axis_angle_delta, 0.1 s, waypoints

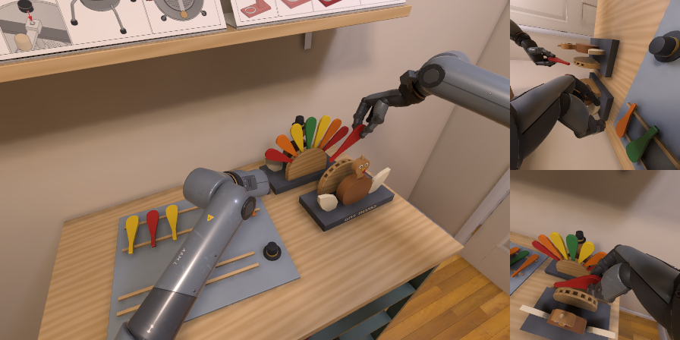R 659 -343 224, -7 43 -90, 100 0 -7, 3, tips 17 35 123, 24 55 124, 6 55 124, -14 42 56. L 657 -16 119, 69 -7 -73, 8 100 -2, 17, tips 17 -23 123, 26 -69 125, 6 -44 75, -13 -40 67. Camera 195 109 592, 73 -22 -64, -33 -94 -5

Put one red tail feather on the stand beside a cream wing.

right position: 0.7 -7.4 0.8; rotation: -0.12 -0.93 0.35 6.2; gripper: 0.0; thumb: 0.1 1.2 -0.4; index: -0.1 -0.7 -0.3; middle: 0.0 -0.6 -0.3; ring: 0.0 0.0 0.0
left position: 2.3 -0.4 -2.2; rotation: -0.30 0.67 0.68 13.5; gripper: 1.7; thumb: 0.0 0.1 0.0; index: 0.0 0.0 0.0; middle: 0.0 0.1 0.0; ring: 0.0 0.0 0.0
